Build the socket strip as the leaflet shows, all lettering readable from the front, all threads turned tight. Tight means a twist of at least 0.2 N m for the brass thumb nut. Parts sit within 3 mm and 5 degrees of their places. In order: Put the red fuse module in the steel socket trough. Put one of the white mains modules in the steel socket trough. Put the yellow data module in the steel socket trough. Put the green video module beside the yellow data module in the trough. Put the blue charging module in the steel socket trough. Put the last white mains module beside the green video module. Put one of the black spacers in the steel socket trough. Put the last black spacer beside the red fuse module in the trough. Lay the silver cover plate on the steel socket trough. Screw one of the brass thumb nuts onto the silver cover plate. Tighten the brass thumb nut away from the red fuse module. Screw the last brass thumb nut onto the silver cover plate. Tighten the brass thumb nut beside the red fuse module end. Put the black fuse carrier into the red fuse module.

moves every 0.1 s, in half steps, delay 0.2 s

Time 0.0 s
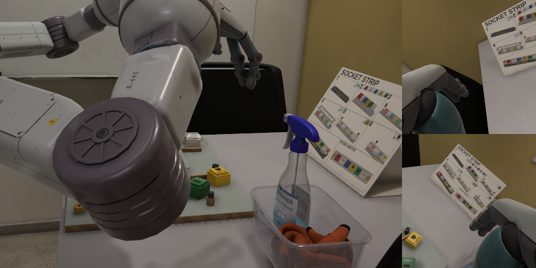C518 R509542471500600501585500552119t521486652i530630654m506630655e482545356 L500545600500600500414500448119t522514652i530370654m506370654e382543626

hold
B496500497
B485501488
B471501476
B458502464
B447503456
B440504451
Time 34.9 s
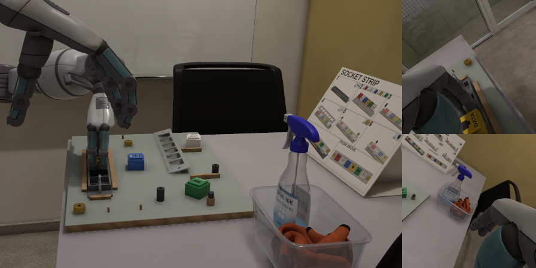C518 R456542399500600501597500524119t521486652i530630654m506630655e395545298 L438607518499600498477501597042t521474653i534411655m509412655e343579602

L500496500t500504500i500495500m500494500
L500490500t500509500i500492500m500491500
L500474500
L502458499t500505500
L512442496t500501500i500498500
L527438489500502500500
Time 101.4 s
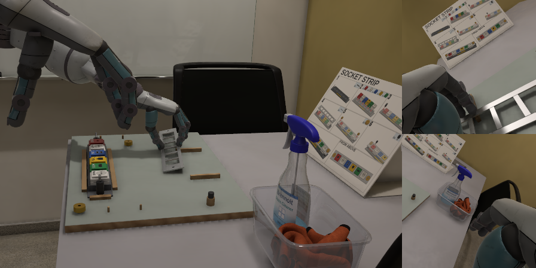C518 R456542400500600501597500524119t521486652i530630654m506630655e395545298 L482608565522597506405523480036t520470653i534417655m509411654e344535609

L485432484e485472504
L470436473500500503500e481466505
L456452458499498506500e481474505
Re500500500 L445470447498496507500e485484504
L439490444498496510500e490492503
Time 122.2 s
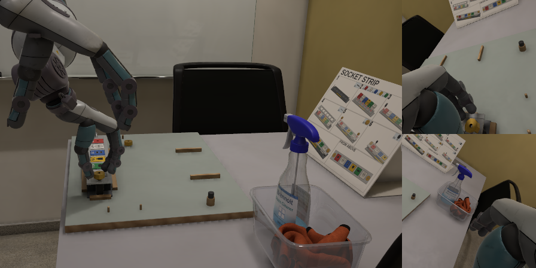C518 R456542399500600500597500524119t521486652i530630654m506630655e395545298 L446600486502600499444500417032t522468654i534416655m509416654e393504565

L499500498503492503500
hold
L500502500501500502500
Lt500496500i500503500m500502500
L500504500t500494500i500505500m500505500
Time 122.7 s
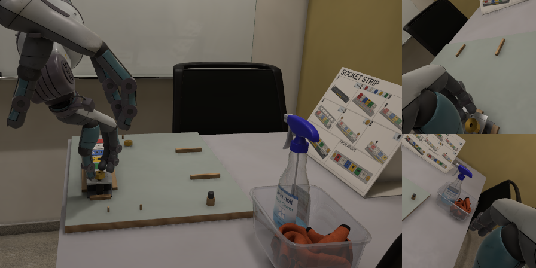C518 R456542400500600501597500524119t521486652i530630654m506630655e395545298 L446600486501600501455501411032t522468654i534416655m509416654e395502560

L500504500t500494500i500505500
L500506500t500495500i500505500m500505500
L501506502t499500500i500505500m500505500
L501504502i500505500m500505500
L501502502500504500500i500505500m500505500
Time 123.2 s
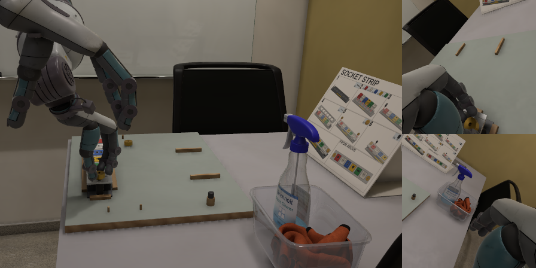C518 R456542399500600501597500524119t521486652i530630654m506630655e395545298 L446601486501600501455501411021t522463654i534422655m509422654e395502560

L500500500500516500500t500496499i500501500m500501500
L497500500500530500500t501486496i499504498m500503498e484490518
L498500501499546498500t502477493i498509496m500507496
L500500500499562498500t502474491i498512495m499510495e461490547
L500500503499578498500t502476492
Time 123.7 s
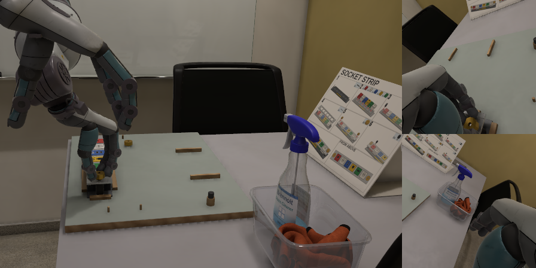C518 R456542399500600501597500524119t521486652i530630654m506630655e395545298 L446601486501600501437501422015t522461653i534425654m509426654e392501564

L500498503497590500500e430498579
L501498504497600500500
L501498504497604500500i498511497e416508583
L503498503496596498500
L501498502496586498500e441498548
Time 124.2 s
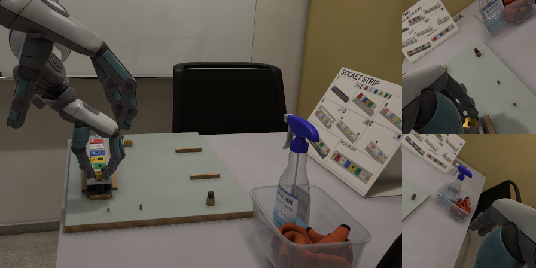C518 R456542400500600501597500524119t521486652i530630654m506630655e395545298 L445601487500600501400500494013t523460653i534426654m508427653e375501583

L501498502497572500500
L503498500497554500500t499478493e476478509
L503498500497544500500e488464492
L501498502497540500500e493458485
L503498500499540498500
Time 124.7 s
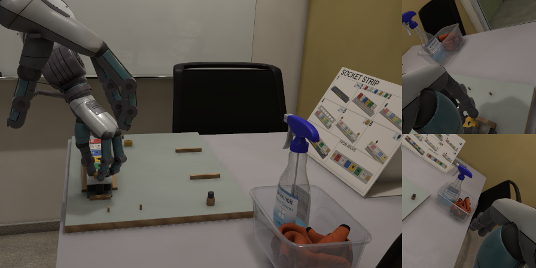C518 R456542400500600501597500524119t521486652i530630654m506630655e395545298 L445601487500600500415500553013t523460653i534426654m508426653e366496588

L503498500500540500500e500504503
L503498500500540500500e497548525
L503498500498542501500e498578535
L504498502498542501500e499596537
L504498502498542501500
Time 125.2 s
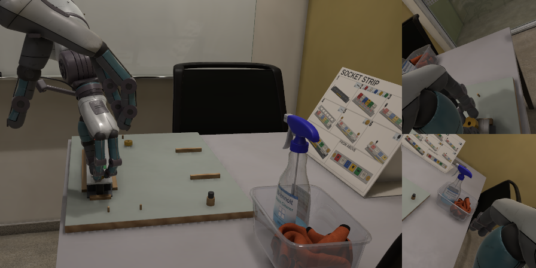C518 R456542400500600501597500524119t521486652i530630654m506630655e395545298 L445601487500600500440500580013t523460653i534426655m508426653e366501591

L503498500499544498500
L503498500499554498500t498479492i497512495
L501498502498564501500e529562492
L503498500498572501500
L503498500500586500500e560544460
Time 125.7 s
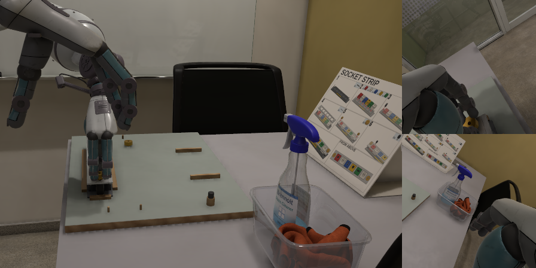C518 R456542400500600501597499524119t521486652i530630654m506630655e395545298 L446601487500600499483501598013t522459653i534425654m508426654e369521594

L503498500501600502500
L503498497501608502500e583530428
L502498499501610502500e584512417
L502498499501604502500
L500498497503596500500e565496422
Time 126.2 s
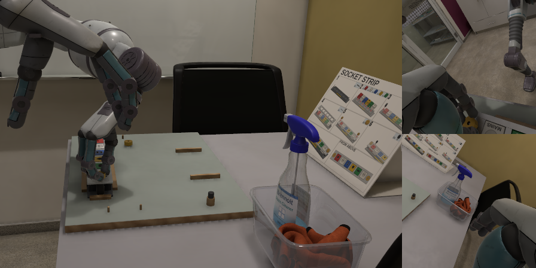C518 R456542400500600500597500524119t521486652i530630654m506630655e395545298 L446602487500600499566501575013t521459652i533425654m508425654e387531579

L500498497503582500500e551480433
L500498497503568500500e540474442
L499498498503552500500
L499498498503538500500
L499498498503522500500
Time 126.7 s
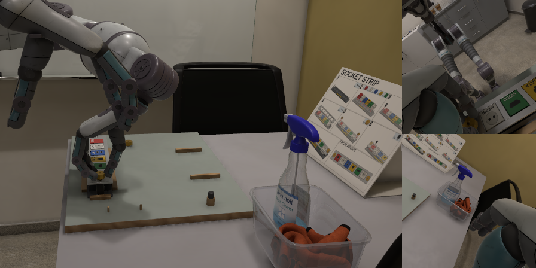C518 R456542399500600501597500524119t521486652i530630654m506630655e395545298 L446601487499600499599501515013t521459652i533426654m508426654e399528564

hold
hold
L498496501t499483495i499509497m500508497
L498494501t500493498i499504499m500503499
L500492500t500501500i500499500m500499500
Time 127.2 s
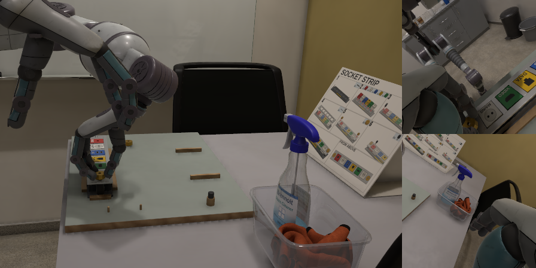C518 R456542400500600501597500524119t521486652i530630654m506630655e395545298 L446601487499600500600501505013t521459652i533426654m508426654e400528562

L500492500500496500500
L500490500500476500500i500499500e492492512
L498492501500452500500t500501500m500500499e480494529
L498496501500422500500t500502500i500497500m500497500e463500553
L500500503500400500500t500506500i500493500m500493500
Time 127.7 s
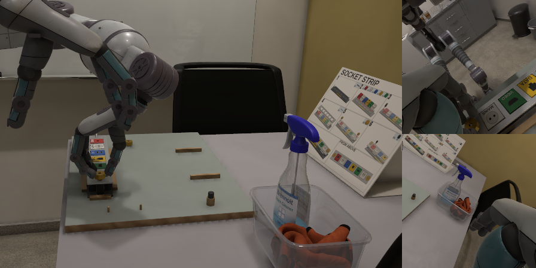C518 R456542399500600501597500524119t521486652i530630654m506630655e395545298 L446600487499600501597501523017t521461653i534424654m508424654e398527565

L498500504498388501500t500506500m501493501e430500585
L498500504497386500500i500495500
L498498501497386500500m501497501e414478582
Re505506503 L497502500497388500500
L497498500496402498500e426456557
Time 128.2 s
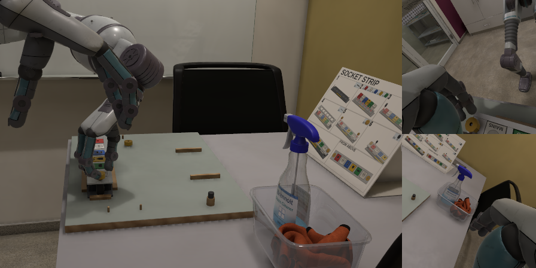C518 R456542400500600501597500524119t521486652i530630654m506630655e395544298 L446600487499600501535500594030t521467653i534417654m509417654e380525585

L497500500496416498500t501501501
L500496500499424498500
L497500500499438498500e468432505
L497500497499450498500
L499500498499456498500
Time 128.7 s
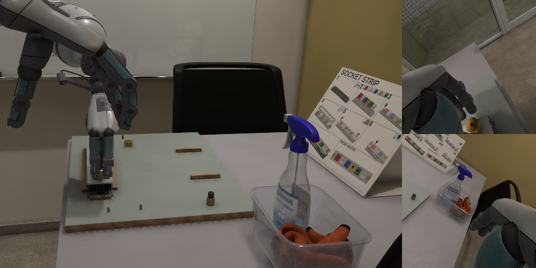C518 R456542400500600501597500524119t521486652i530630654m506630655e395545298 L446600487499600500464500593032t521468653i534416654m509416655e368514593

L500502500500458500500
L498500501502458499500e495446481
L496500498502458499500e496482495
L497500500500456500500e498522510
L500502500500454500500e499548521
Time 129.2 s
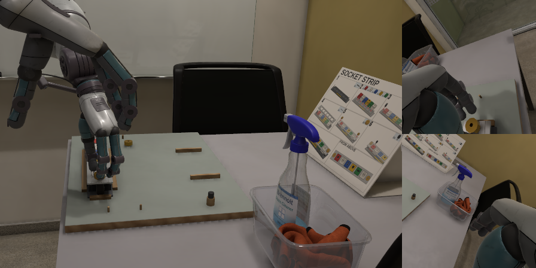C518 R456542399500600501597500524119t521486652i530630654m506630655e395545298 L445600487500600499428500569032t521468654i534416654m509416655e365496589

L501502502500454500500e504562520
L501500502502452499500
L500500500502440499500
L499498496502426499500
L500500497500416500500
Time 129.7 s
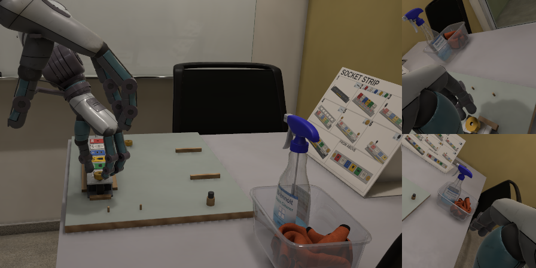C518 R456542400500600501597500524119t521486652i530630654m506630655e395545298 L445600487500600499406500535032t521468654i534416654m509416655e366506593

L500502497501406502500e575496434
L500502497503398500500e589488413
L500502497504392502500e592488403
L500502497504392502500
L499500498505410503500e569504416
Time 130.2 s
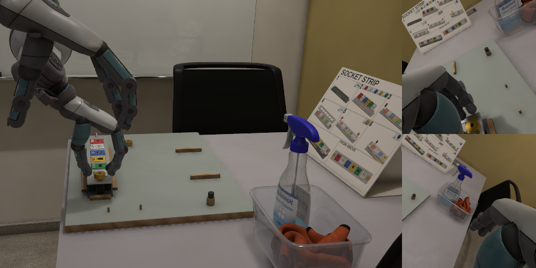C518 R456542400500600500597500524119t521486652i530630654m506630655e395545298 L446600487502600498412501453032t521468654i534416654m509416655e381508581

L497502497505434503500
L499500498503464503500
hold
L498500501501498502500
hold
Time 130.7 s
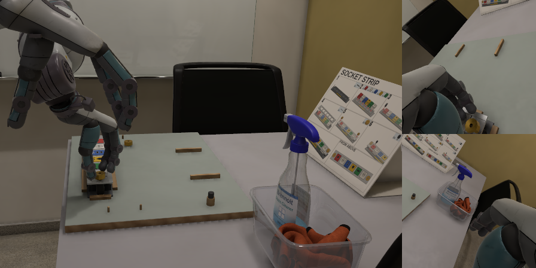C518 R456542399500600501597500524119t521486652i530630654m506630655e395545298 L446599486502600500455500411032t521468654i534416654m509416655e395509564

hold
L499504498t500497500m500502500
L502506499t500494500i500504501m500505500
L502508499m500505500
L502506499t500495500i500505500m500505500
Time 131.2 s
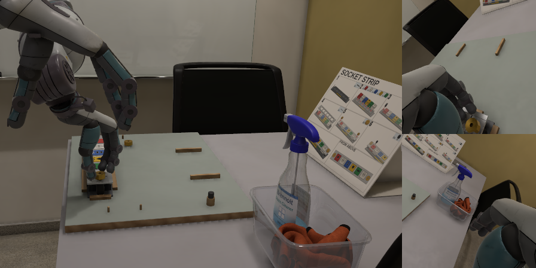C518 R456542399500600501597500524119t521486652i530630654m506630655e395545298 L446600486501600500455501411030t522467654i534416654m509417655e395509564

L500504500t500500499i500506500m500505500
L500502500500502500500i500507500m500505500
L500500500500512500500i500506500m500505500
L500500500500526500500t500499500i500502499m500501499
L498500501500542500500t501490498i499505498m500504498e475490530
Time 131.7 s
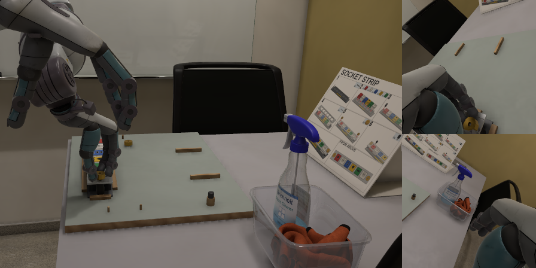C518 R456542400500600501597500524119t521486652i530630654m506630655e395545298 L446601486501600501452501412020t521464653i534425656m509425655e395510564

L498500501499556498500t502481495i498509496m500507496e465486539
L497500500499572498500t502475493i498512496m500510496
L498498501499586498500t501478493e435498573
L500498503497598500500t501478493m499510496e418500586
L501498502497604500500e413506586
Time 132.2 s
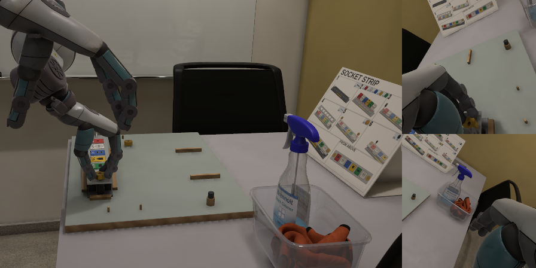C518 R456542399500600501597500524119t521486652i530630654m506630655e395545298 L446601486501600501412501452014t523460653i534426654m509426654e385508576

L501498502496598498500e418508574
L500498503496588498500
L501498502497578500500e449494539
L501498502497564500500e470472511
L501498502496552501500
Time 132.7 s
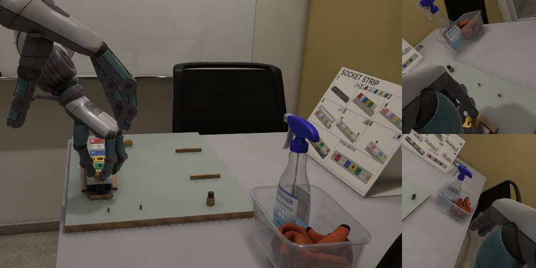C518 R456542400500600501597500524119t521486652i530630654m506630655e395545298 L446601487501600501406500535013t523460653i534426654m508426654e368508592

L503498500496548501500e491468495
L503498500498548501500
L503498500500548500500e501514504
L503498500500546500500t499479493i497511496e499560521
L503498500498546501500e500588528
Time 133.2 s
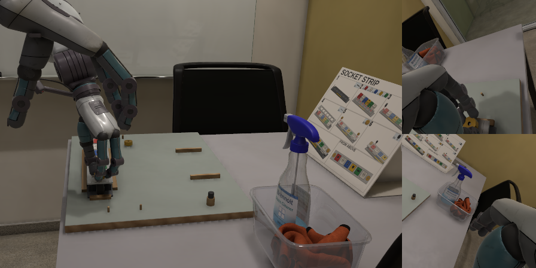C518 R456542399500600501597500524119t521486652i530630654m506630655e395545298 L446601487500600500432500574013t523460653i534426654m508427654e365503592

L501498502498546501500e505594522
L501498502497548500500
L501498502498558501500
L503498500500568500500
L503498500500576500500e549546468
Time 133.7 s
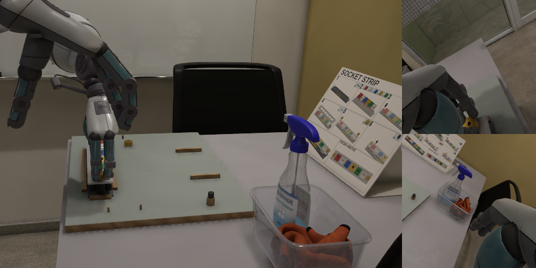C518 R456542400500600501597500524119t521486652i530630654m506630655e395545298 L446601487500600499472501596013t523460653i534426655m508426654e367524596

L503498500501590502500
L502498499501604502500e579532436
L502500499501610502500e585520424
L502498499501608502500
L502498499504602502500e576500416
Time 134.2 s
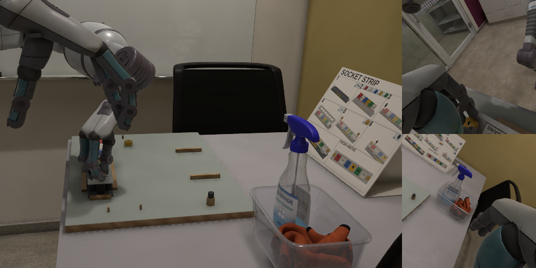C518 R456543400500600500597500524119t521486652i530630654m506630655e395544298 L446602487500600499545501589013t523459653i534426655m508426654e379533587

L500498497504594502500t498480493i498513496e566478419
L500498497504580502500
L500498497503564500500e535486451
L499500498503548500500
L499500498503534500500
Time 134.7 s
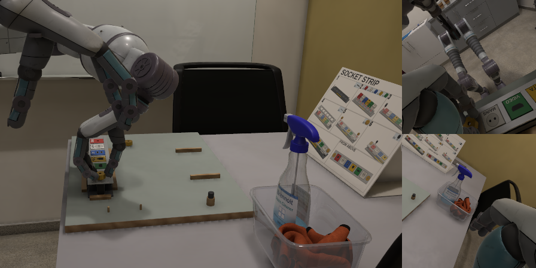C518 R456542399500600500597500524119t521486652i530630654m506630655e395544298 L446602487499600499597501526013t522459653i534426655m508426654e396533568

L499498498503518500500
hold
hold
Lt499485495i498508497m500507497
L500496500t500496499i500502499m500502499
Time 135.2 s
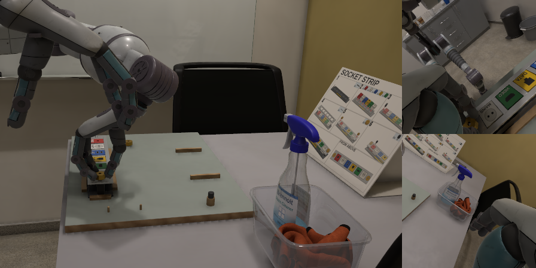C518 R456542400500600501597500524119t521486652i530630654m506630655e395545298 L446601487499600500600501506013t522460653i534426655m508426654e400532563

L500494500t500501500i500499500m500499500
L499492498503496500500
L500492500503478500500t500501500m500499500e490494513
L498494501500452500500i500499500e480494529
L500496503500422500500t500503500i500497500m500497500
L500498503500400500500t500507500i499491500m500493500e444502574
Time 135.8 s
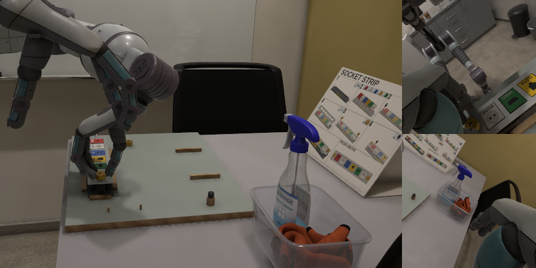C518 R456542399500600501597500524119t521486652i530630654m506630655e395545298 L446600486499600501599501517017t522462653i534424655m508424655e399531564

L498500504498388501500m501492500
L498498504497386500500t500504500e419492588
L497500503497388500500i500499500
L498498501497392500500e415472573
L497500500497404500500
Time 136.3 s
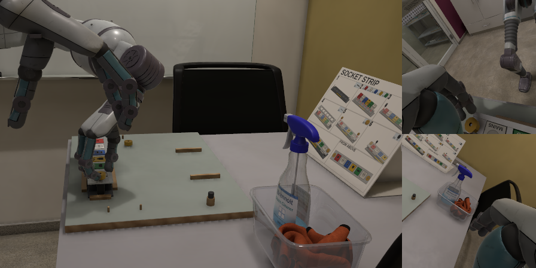C518 R456542400500600501597500524119t521486652i530630654m506630655e395545298 L446600487499600501535499594032t522468653i533415655m509416655e381529586

L497498500497416497500e437456543
Re501500502 L497500500497424497500e452444526
L499498498499434498500
L499500498499444498500
L497502500499448498500e483440495
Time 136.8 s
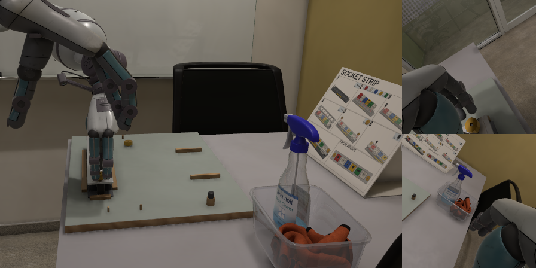C518 R456542400500600501597500524119t521486652i530630654m506630655e395545298 L446600487499600500461500592032t522468653i534416655m509416655e367516595

L498500501500450500500e488450494
L497500500500452500500
L499502498500452500500
L499498498502450499500
L499500498502450499500
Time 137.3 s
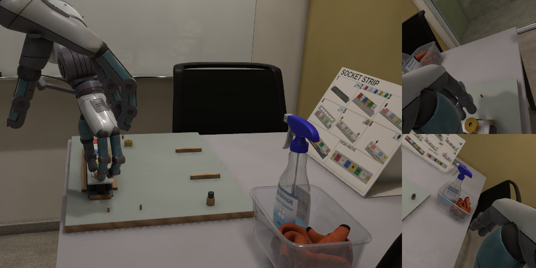C518 R456542400500600501597500524119t521486652i530630654m506630655e395545298 L446600487500600499424500565033t522469653i534416655m509416655e364505593

L500500500502448499500
L500502500500438500500e524510486
L500502500500426500500
L500500497503416500500e557498456
L500500497503402500500e577490433
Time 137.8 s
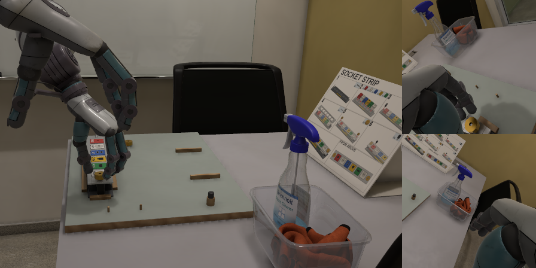C518 R456542400500600500597500524119t521486652i530630654m506630655e395545298 L446600487500600498403501523033t522469653i534416655m509416655e367507592

L500500497503392500500e591490412
L500502497504388502500e595494398
L500502497504392502500
L499502498505412503500e565506422
L499500498504436505500
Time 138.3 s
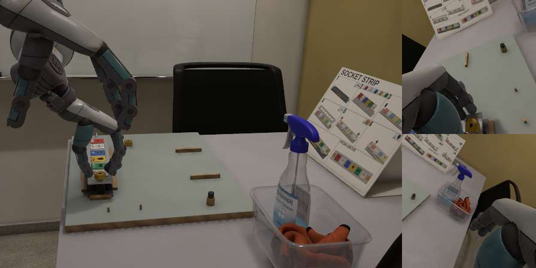C518 R456542399500600500597500524119t521486652i530630654m506630655e395545298 L446600486502600498424500435033t522469653i534416655m509416655e386506575

L497500500503466503500
L497502500
hold
hold
L500502500t500498501i500503500m500502500
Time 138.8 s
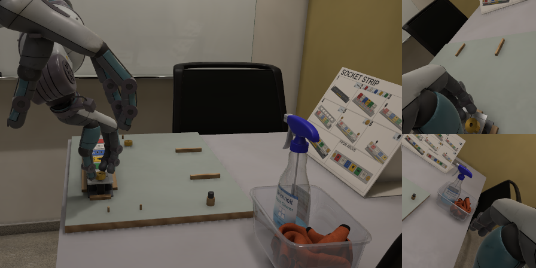C518 R456542400500600501597500524119t521486652i530630654m506630655e395545298 L446600486501600500455500411033t522469653i534416655m509416655e395508563

L500504500t500496501i500506500m500505500
L501506502t500495500i500506500m500505500
L501506502t500494500i500506500m500505500
Lt500494500i500506500m500505500
L500502500500502500500t499500500i500507500m500505500
